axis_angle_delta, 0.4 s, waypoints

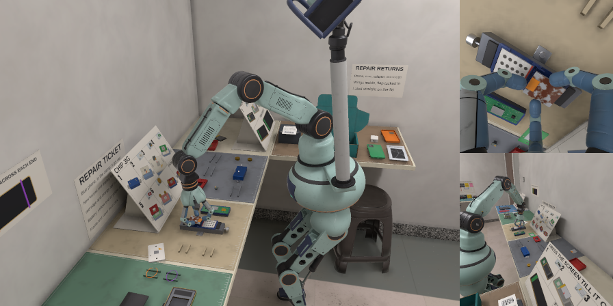R 460 263 38, -13 3 -99, 96 -26 -13, 38, tips 0 -24 131, 26 13 132, -26 13 133. Base. Camera 349 1400 897, -1 -89 -45, -100 3 -3

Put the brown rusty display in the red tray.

position: 0.2 -4.5 5.2; rotation: 0.10 0.07 -0.99 5.3; gripper: 2.3; thumb: 0.0 0.0 0.0; index: -0.6 -0.1 -0.2; middle: 0.6 -0.1 -0.2
